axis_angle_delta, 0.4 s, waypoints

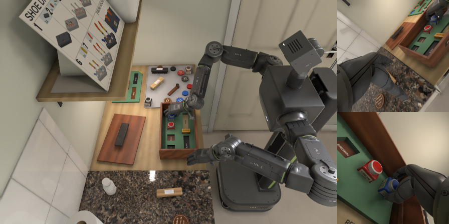R 600 -76 50, 19 -26 -95, 98 4 19, 35, tips 12 16 104, 20 64 105, 6 64 105, -9 36 47, -18 35 43. L 469 285 190, 0 0 -100, -97 25 0, 81, tips 13 10 103, 18 -89 104, 3 -90 105, -11 -90 102, -24 -88 86. Base. Camera 576 732 1088, 3 -63 -78, -100 -1 -3

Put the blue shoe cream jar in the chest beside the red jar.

right position: 0.3 -0.4 -1.0; rotation: 0.72 0.69 0.03 6.6; gripper: 2.0; thumb: 0.2 2.0 -0.5; index: -0.1 -1.1 -0.2; middle: 0.0 -1.0 -0.3; ring: 0.0 -0.1 0.0; little: 0.1 -0.1 0.1
left position: 0.0 0.0 0.0
base: 0.0 0.0 0.0
